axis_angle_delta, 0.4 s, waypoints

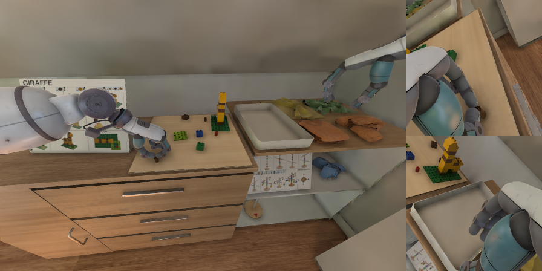R 758 -332 1090, 0 0 -100, 71 70 0, 45, tips 21 25 153, 30 90 154, 6 90 154. L 590 269 877, 0 0 -100, -43 90 0, 0, tips 24 -45 134, 28 -67 136, 8 -54 83. Base. Camera 261 18 1254, 79 16 -59, 20 -98 0

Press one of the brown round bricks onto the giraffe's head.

right position: 0.0 0.0 0.0; thumb: 0.0 0.0 0.0; index: 0.0 0.1 0.0; middle: 0.0 0.0 0.0
left position: 0.0 0.0 1.7; thumb: 0.0 -0.4 -0.2; index: 0.1 0.4 -0.3; middle: 0.0 -0.1 -0.3
base: 0.0 0.0 0.0
